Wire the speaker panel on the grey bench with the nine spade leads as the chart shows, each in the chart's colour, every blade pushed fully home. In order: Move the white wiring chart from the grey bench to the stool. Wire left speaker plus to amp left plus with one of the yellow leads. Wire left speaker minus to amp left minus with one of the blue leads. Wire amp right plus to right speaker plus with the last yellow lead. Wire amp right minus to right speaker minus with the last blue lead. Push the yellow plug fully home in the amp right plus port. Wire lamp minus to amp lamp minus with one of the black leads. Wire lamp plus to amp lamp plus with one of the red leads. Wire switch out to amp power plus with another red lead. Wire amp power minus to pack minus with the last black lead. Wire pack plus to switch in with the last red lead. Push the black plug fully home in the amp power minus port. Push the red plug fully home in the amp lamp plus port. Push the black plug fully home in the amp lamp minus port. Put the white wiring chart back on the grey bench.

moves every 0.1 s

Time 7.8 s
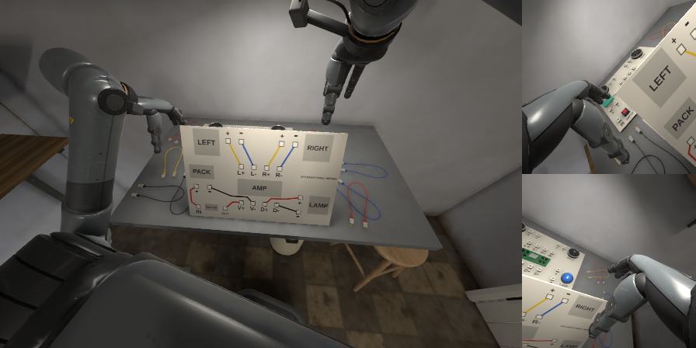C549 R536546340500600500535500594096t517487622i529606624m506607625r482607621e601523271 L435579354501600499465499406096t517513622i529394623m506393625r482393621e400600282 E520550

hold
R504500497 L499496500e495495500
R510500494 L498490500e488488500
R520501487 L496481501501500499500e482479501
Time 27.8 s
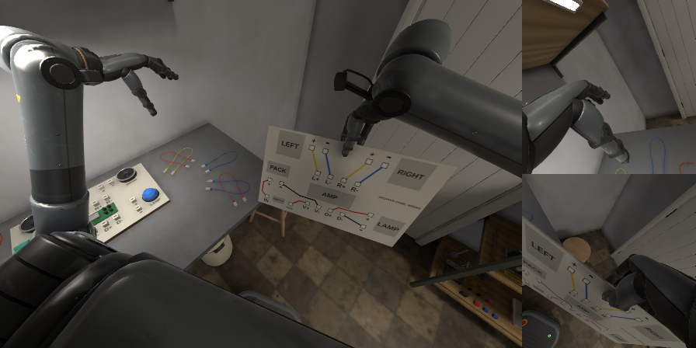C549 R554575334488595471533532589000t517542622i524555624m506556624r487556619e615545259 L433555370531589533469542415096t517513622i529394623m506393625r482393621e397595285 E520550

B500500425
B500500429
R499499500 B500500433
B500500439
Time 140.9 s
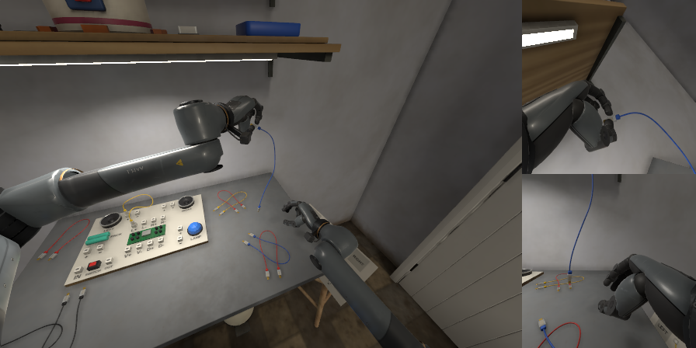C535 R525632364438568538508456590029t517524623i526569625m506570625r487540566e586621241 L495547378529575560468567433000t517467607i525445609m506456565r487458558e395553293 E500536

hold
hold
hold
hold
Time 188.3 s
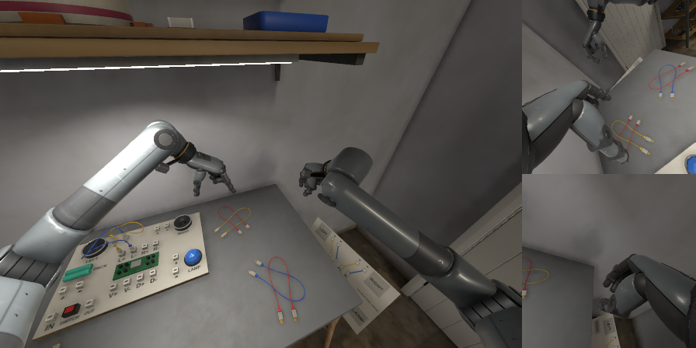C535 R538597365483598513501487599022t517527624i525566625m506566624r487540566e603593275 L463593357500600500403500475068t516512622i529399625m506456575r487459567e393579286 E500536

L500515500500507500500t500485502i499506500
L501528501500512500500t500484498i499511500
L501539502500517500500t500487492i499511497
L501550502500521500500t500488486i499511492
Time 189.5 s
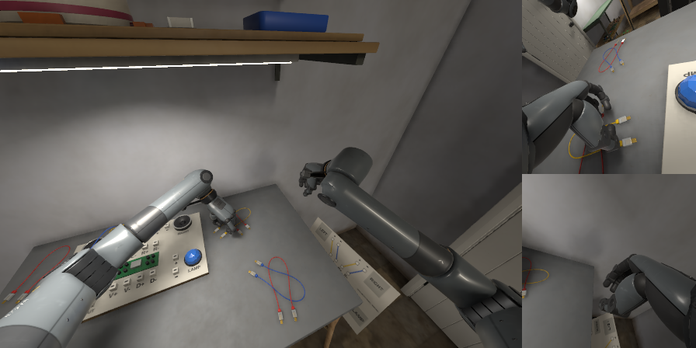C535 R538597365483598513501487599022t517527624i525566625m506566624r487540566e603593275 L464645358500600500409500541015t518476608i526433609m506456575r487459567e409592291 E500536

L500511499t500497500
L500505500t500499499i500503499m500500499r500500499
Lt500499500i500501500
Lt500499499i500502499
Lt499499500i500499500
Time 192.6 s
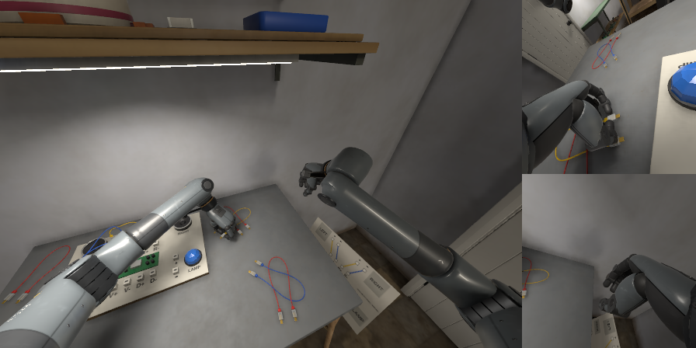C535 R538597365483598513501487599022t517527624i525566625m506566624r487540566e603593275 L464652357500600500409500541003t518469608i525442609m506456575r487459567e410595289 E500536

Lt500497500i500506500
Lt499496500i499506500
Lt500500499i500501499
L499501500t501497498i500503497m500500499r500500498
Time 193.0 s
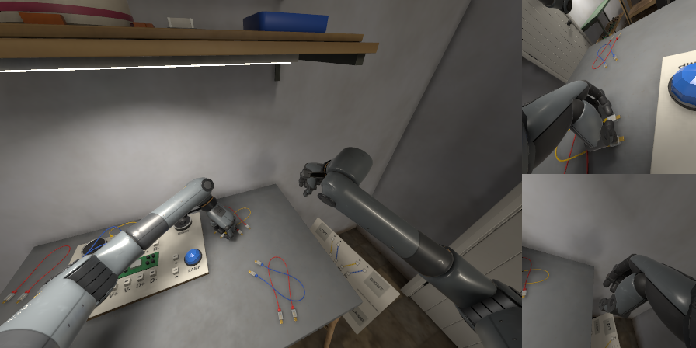C535 R538597365483598513501487599022t517527624i525566625m506566624r487540566e603593275 L464651357500600500409500541001t517468608i525445610m506456575r487459567e410595289 E500536

Lt501496497m500500497r500500497
L500501500t501495498i500505497
Lm500500497r500500497
L500501500m500500497r500500497
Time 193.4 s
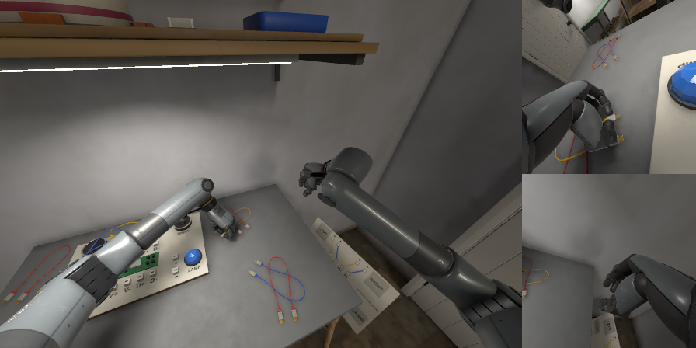C535 R538597365483598513501487599022t517527624i525566625m506566624r487540566e603593275 L463652357500600500409500541001t517468607i525445609m506456571r487459563e410595289 E500536

Lm500500497r500500497
hold
Lm500500497r500500497
hold
hold
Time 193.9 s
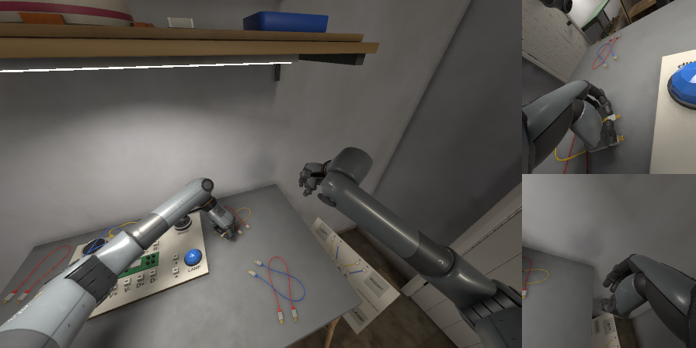C535 R538597365483598513501487599022t517527624i525566625m506566624r487540566e603593275 L464652357500600500409500541001t517468607i525445609m506456567r487459559e410595289 E500536

Rt500497500i500503500m500503500 L500499500m500499498r500499499
L500496500
L501490500
L502483499500499498500
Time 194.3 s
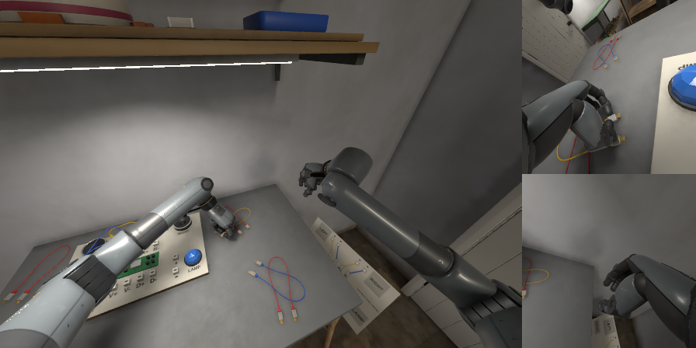C535 R538597365483598513501487599028t516525624i526569625m506569624r487540566e603593275 L464650356500600500409500541001t517468608i525445609m506455565r487458558e409595289 E500536

L505474497499498496500
L509465495499496495500
L513455493499494492500
L516449491499492490500
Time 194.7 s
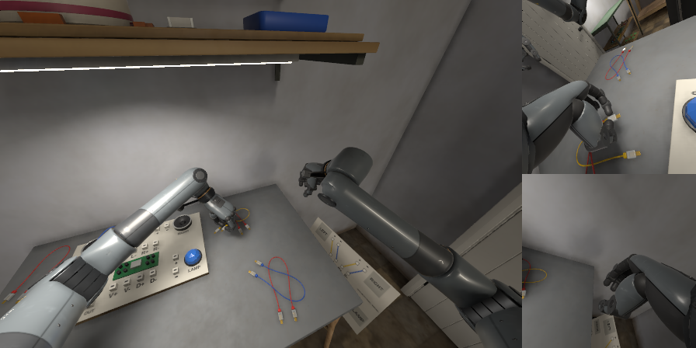C535 R538597365483598513501487599028t516524624i526569625m506569624r487540566e603593275 L467638355506600499407506536001t517468608i525445609m506455565r487458558e405594287 E500536

L518446491499492489500
L519445490498492488500
L519445490498492488500
R500501500 L519444490498491488500e493496497
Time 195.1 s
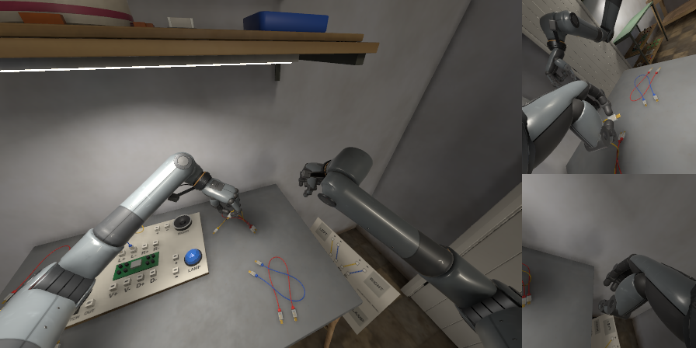C535 R538597365483598513501487599028t516524624i526569625m506569624r487540566e603593275 L476611350524597499406524523001t517468608i525445609m506455565r487458558e401593284 E500536

R500505498501498502500 L519445490498491488500e494495498
R499510495502495505500 L519445490498492488500
R499518491503491509500 L521446489499492488500
R498526488504488513500 L524448487499492488500
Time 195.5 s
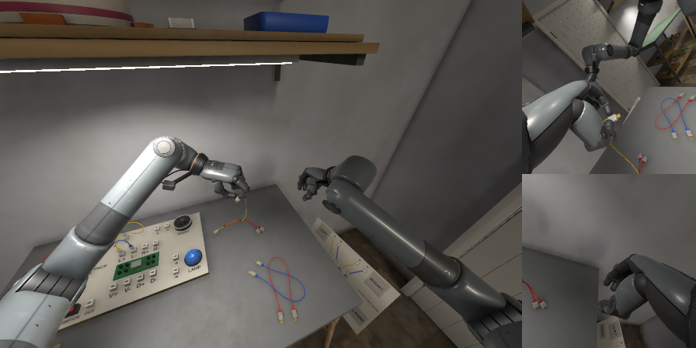C535 R537600363478596514496485599028t516524624i526569625m506569624r487540566e605597269 L484591346538592501408538512001t517468608i525445609m506455565r487458558e400591284 E500536

R498534486506485516500 L528451485498491488500
R497538484507483519500 L531454484498491488500
R497541483507482520500 L534457482499492488500
R497541483506482519500 L536459481499492488500
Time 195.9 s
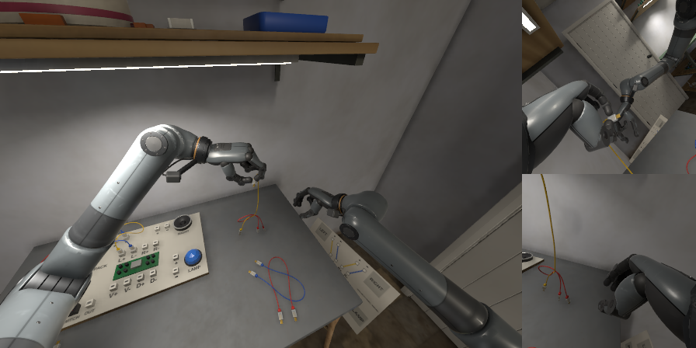C535 R534617356448585513476471593028t516524624i526569625m506569624r487540566e608603250 L499567339555584505416555498001t517468608i525445609m506455565r487458558e401591286 E500536

R498537486506484518500 L534464482499492489500
R499531489505487515500 L528470485499493490500
R499523492503491511500 L520479489500496493500
R498513495502494507500 L512486493500497495500
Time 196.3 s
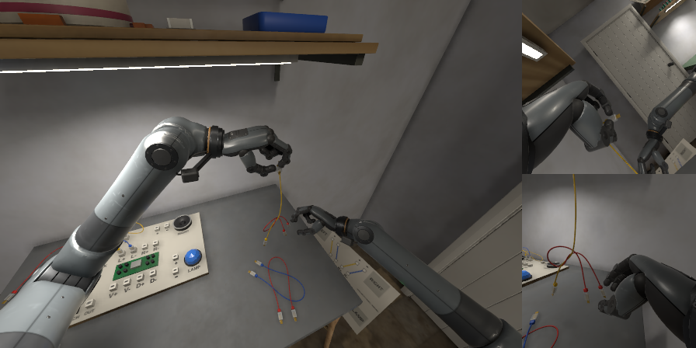C535 R533630351429570507467458585028t516524624i526569625m506569624r487540566e609602245 L511554332564576510425565489001t517468608i525446609m506455565r487458558e404591289 E500536

R498505497501497503500 L506493497
hold
R499500500
hold
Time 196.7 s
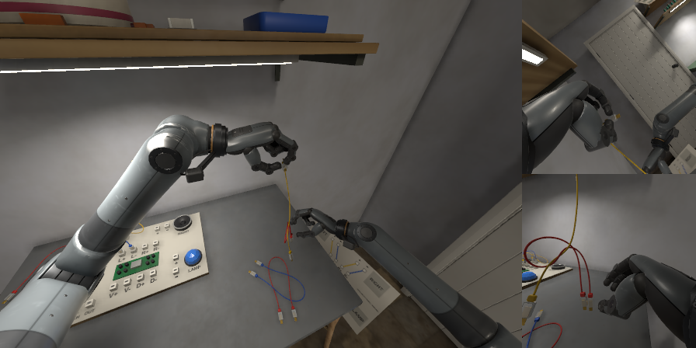C535 R533631350427568506466456583028t516524624i526569625m506569624r487540566e608604245 L513552331566575511427567488001t517468608i525446609m506455565r487458558e405591289 E500536

hold
hold
hold
hold
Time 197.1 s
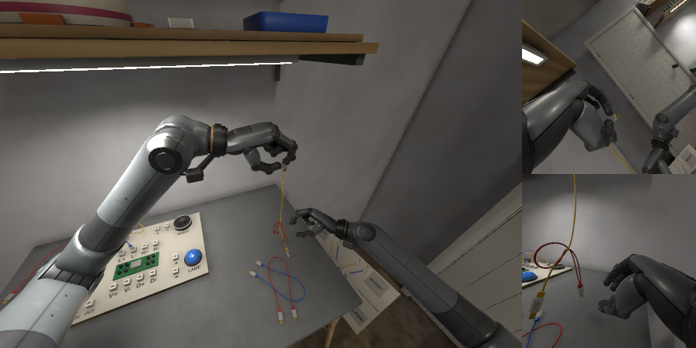C535 R533631350427568506466456583028t516524624i526569625m506569624r487540566e608604245 L513552331566574511427567488001t517468608i525446609m506455565r487458558e405591289 E500536

hold
hold
hold
hold
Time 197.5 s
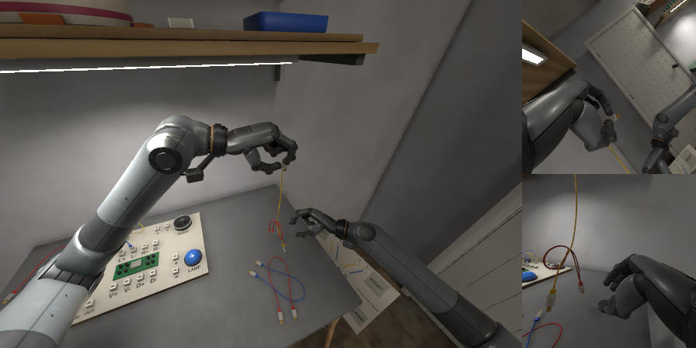C535 R533631350427568506466456583028t516524624i526569625m506569624r487540566e608604245 L513552331566574511427567488001t517468608i525446609m506455565r487458558e405591289 E500536

hold
hold
hold
hold
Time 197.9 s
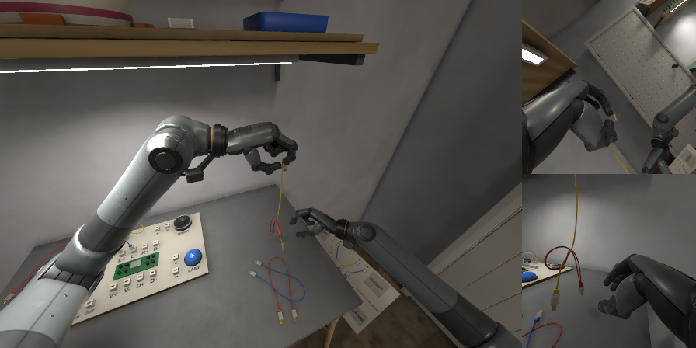C535 R533631350427568506466456583028t516524624i526569625m506569624r487540566e608604245 L513552331566574511427567488001t517468608i525446609m506455565r487458558e405591289 E500536

hold
hold
hold
hold
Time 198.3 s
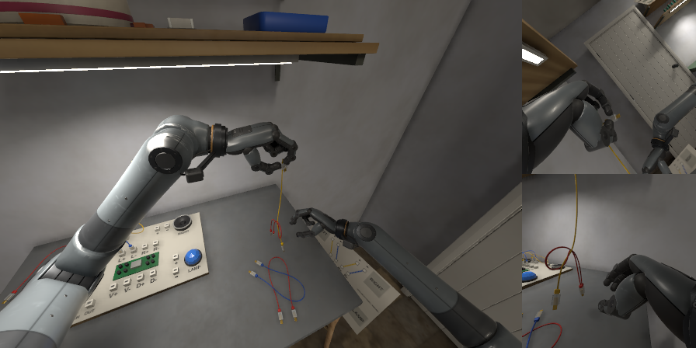C535 R533631350427568506466456583028t516524624i526569625m506569624r487540566e608604245 L513552331566574511427567488001t517468608i525446609m506455565r487458558e405591289 E500536

hold
hold
hold
hold
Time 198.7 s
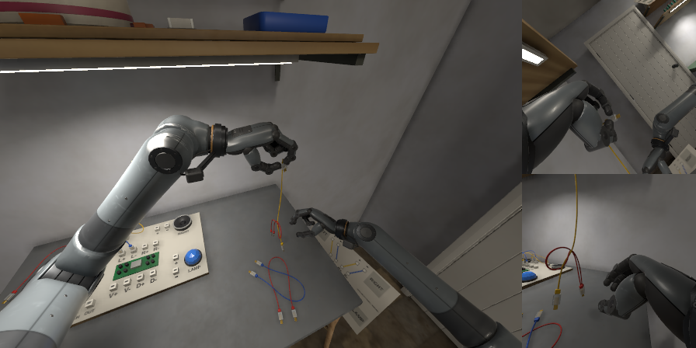C535 R533631350427568506466456583028t516524624i526569625m506569624r487540566e608604245 L513552331566574511427567488001t517468608i525446609m506455565r487458558e405591289 E500536

hold
R502498500t500497500i500503500m500504500 L500500500500499500500
R503496500 L500500501500497500500
R505494501 L501501503500494500500
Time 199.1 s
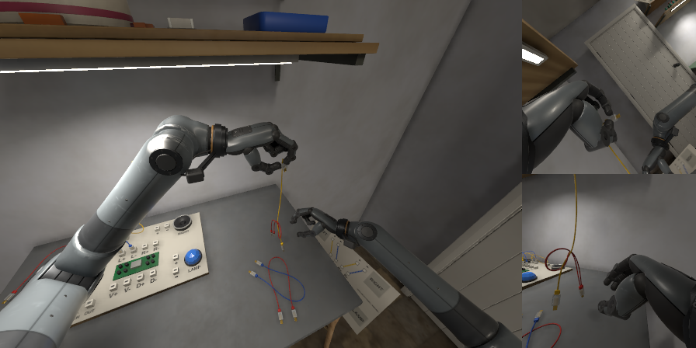C535 R533631350427568506466456583033t516522624i526571625m506572624r487540566e609603245 L513552332566574512427567486001t517468608i525446609m506455565r487458558e405591289 E500536

R507491501500500501500 L502501504500491500500
R507488502499501501500 L502501505500488500500
R506485502497502501500 L502500506500486500500
R505481503496504501500 L503501506500484500500
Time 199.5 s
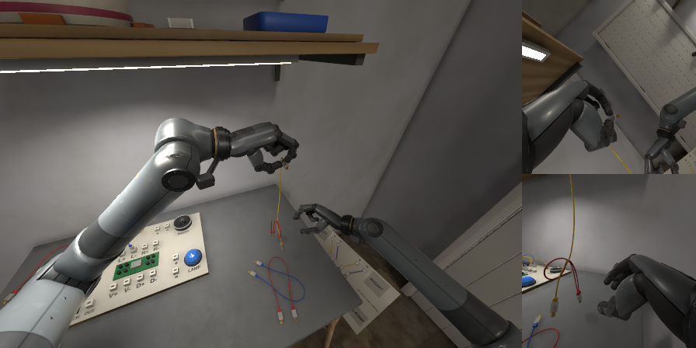C535 R536627351427568506467457584034t516522624i526572625m506573624r487540566e610601245 L514553334563575521429567476001t517468608i525446609m506455565r487458558e405591288 E500536

R504479503494506502500 L504501507500482500500
R501479503492507503500 L504501507500482500500
R498478502491508503500e512482504 L504501508501482500500
R495479502491509503500e510484504 L504501509501481500500
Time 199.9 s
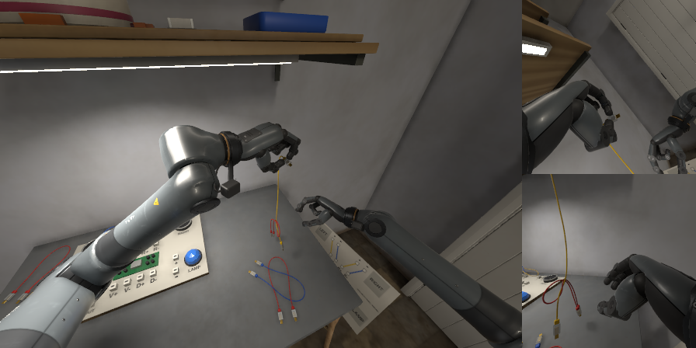C535 R536616352425566506478466592035t516522624i526572625m506573624r487540566e615594246 L515553338554575538440567456001t517468608i525446609m506455565r487458558e409594290 E500536

R494481502491508503500 L504501509500481500500
R495484502492507503500 L504501508500481500500
R496488501494506502500 L505501508500481500500
R497491501496504502500 L505501509500482500500
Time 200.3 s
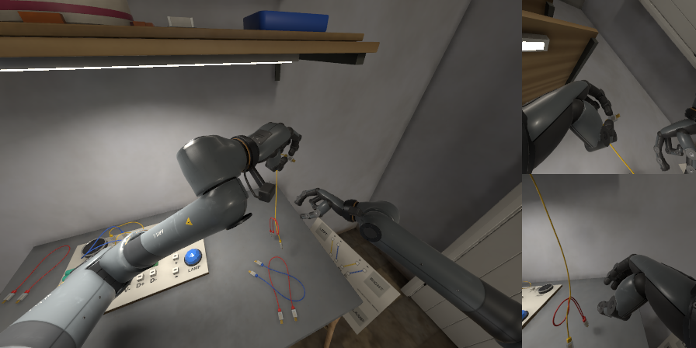C535 R534609353423563507489477597035t516522624i526572625m506573624r487540566e616593247 L517553343542574552455567441001t517468608i525446609m506455565r487458558e419595294 E500536

R498494501497503501500 L505501509500482501500e520493513
L505501509500481501500e521490514
L505501509500481500500
L505501509500482500500
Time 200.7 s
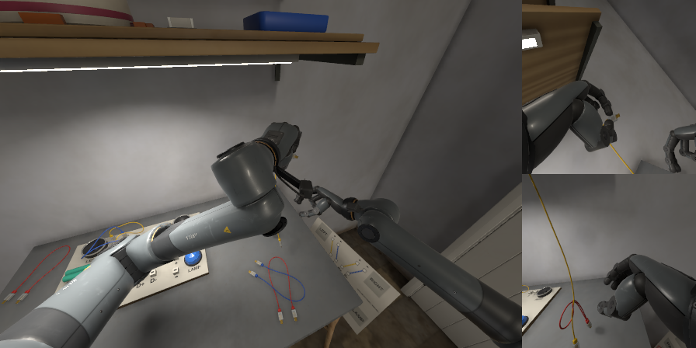C535 R534608353423563507492479597035t516522624i526572625m506573624r487540566e615593247 L518554347526575561473567431001t517468608i525446609m506455565r487458558e428592299 E500536

L505501509500482500500
L504501508500483501500
L504501507500485501500
L503501506500487500500
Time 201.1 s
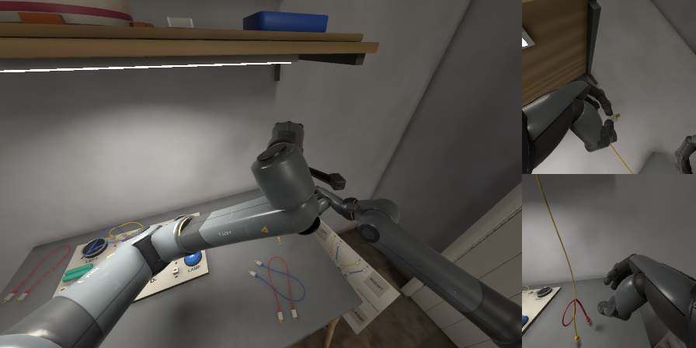C535 R534608353423563507492479597035t516522624i526572625m506573624r487540566e615593247 L519554351511575566488567426001t517468608i525446609m506455565r487458558e439588303 E500536

L502501505500490500500
L502500504500493500500
L501500502500495500500
hold
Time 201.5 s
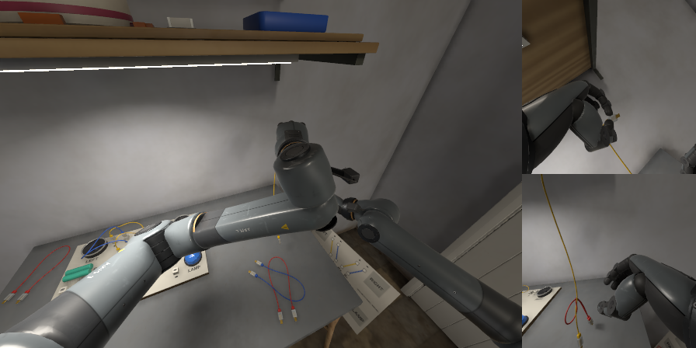C535 R534608353423563507492479597035t516522624i526572625m506573624r487540566e615593247 L520554353502574567499567426001t517468608i525446609m506455565r487458558e444586304 E500536

L500500500
hold
hold
hold
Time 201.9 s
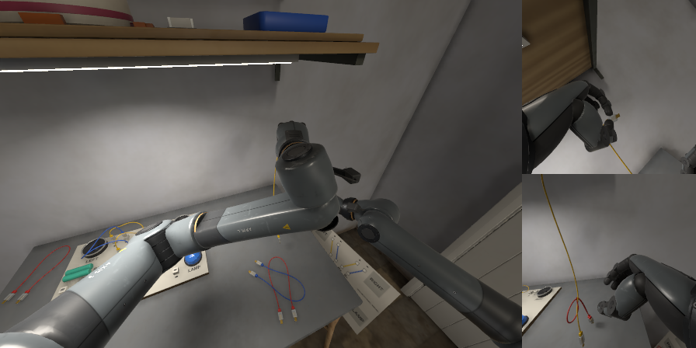C535 R534608353423563507492479597035t516522624i526572625m506573624r487540566e615593247 L520554353501574567500567426001t517468608i525446609m506455565r487458558e444586304 E500536

hold
hold
L500500500
hold
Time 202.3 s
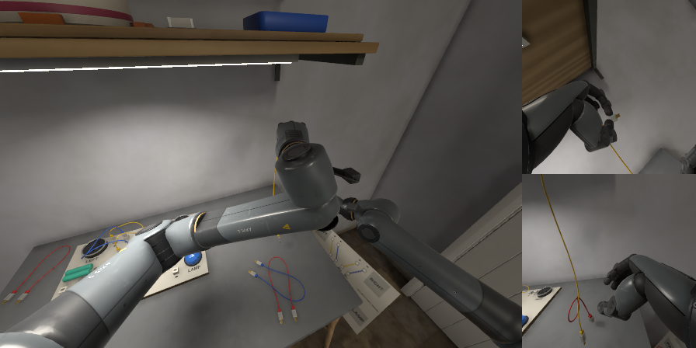C535 R534608353423563507492479597035t516522624i526572625m506573624r487540566e615593247 L520554353501574567500567426001t517468608i525446609m506455565r487458558e444586304 E500536

hold
hold
hold
hold
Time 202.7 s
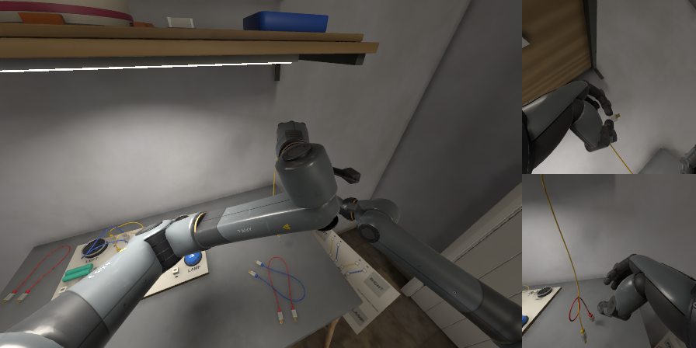C535 R534608353423563507492479597035t516522624i526572625m506573624r487540566e615593247 L520554353501574567500567426001t517468608i525446609m506455565r487458558e444586304 E500536

hold
hold
hold
hold
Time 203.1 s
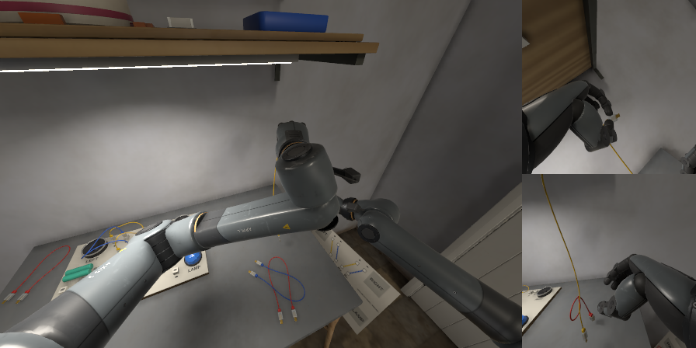C535 R534608353423563507492479597035t516522624i526572625m506573624r487540566e615593247 L520554353501574567500567426001t517468608i525446609m506455565r487458558e444586304 E500536

hold
hold
hold
hold
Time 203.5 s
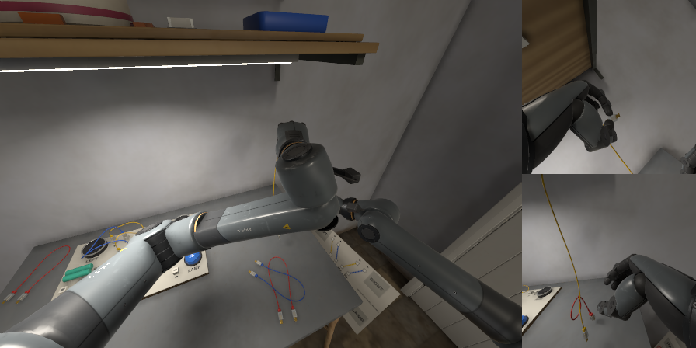C535 R534608353423563507492479597035t516522624i526572625m506573624r487540566e615593247 L520554353501574567500567426001t517468608i525446609m506455565r487458558e444586304 E500536

hold
hold
hold
hold
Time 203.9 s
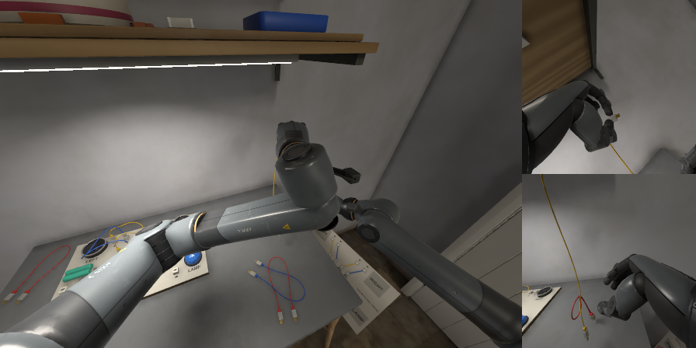C535 R534608353423563507492479597035t516522624i526572625m506573624r487540566e615593247 L520554353501574567500567426001t517468608i525446609m506455565r487458558e444586304 E500536

hold
hold
hold
hold
